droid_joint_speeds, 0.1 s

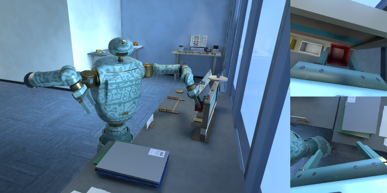R joints 87 104 -54 136 146 -90 4, 349 -330 310, 25 40 -88, 84 -54 0, 110. L joints 103 71 -90 120 91 -101 110, 531 387 216, 45 26 -86, 48 -87 -1, 53. Torso joints 237. Base. Camera 1317 -690 744, -75 56 -35, 60 80 2

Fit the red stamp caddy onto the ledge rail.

[0.00, 0.00, 0.00, 0.00, 0.00, 0.00, 0.00, 0.00, -0.07, 0.00, -0.02, -0.01, -0.09, 0.07, 0.00, 0.61, 0.000, 0.000, 0.000, 0.00]
